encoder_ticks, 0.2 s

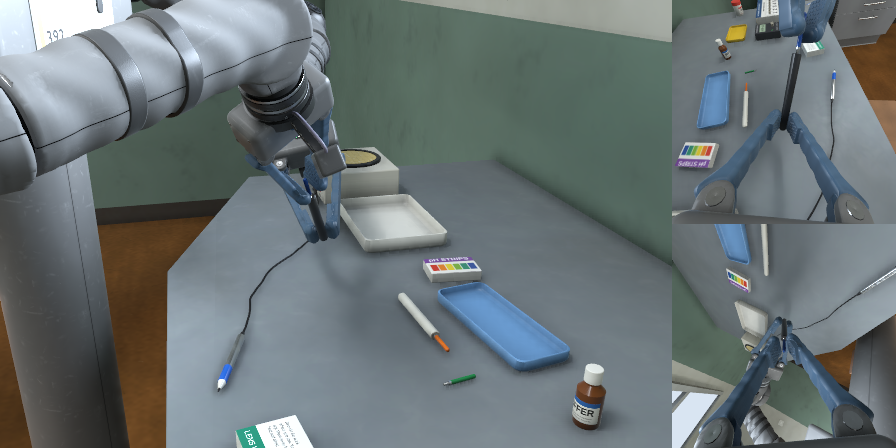R joints 58 54 -62 123 -107 77 -103, 425 -83 188, 0 65 -76, -62 -59 -51, 10. L joints 62 50 -94 129 43 -39 28, 423 -1 99, 34 -72 -60, -94 -26 -22, 10. Camera 607 -787 427, -19 91 -37, 98 20 0
2706,2665,1347,3447,831,2920,878,10,2753,2612,973,3520,2535,1603,2364,10

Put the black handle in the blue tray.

2740,2673,1309,3450,842,2899,439,10,2753,2612,973,3520,2535,1604,2364,8
